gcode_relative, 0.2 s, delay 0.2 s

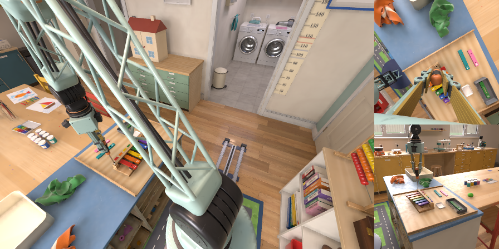R 644 -110 1007, 0 0 -100, 78 -63 0, 32. Camera 16 136 1648, 32 -65 -69, -90 -44 0

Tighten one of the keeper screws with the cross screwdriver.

G91 G1 X0.3 Y-0.7 Z1.0 A0.0 B0.1 C-15.8 S0.2
